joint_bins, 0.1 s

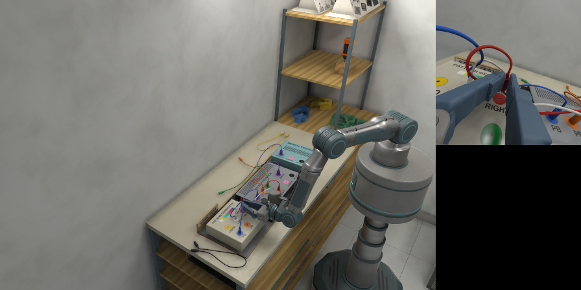R joints -45 78 85 66 -73 163, 657 322 119, 94 -29 -17, -29 -96 2, 8. Torso joints 338. Base. Camera 360 1611 1325, 26 -79 -55, -95 -30 -2

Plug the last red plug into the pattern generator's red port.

128 128 128 128 128 128 18 128 128 128 128
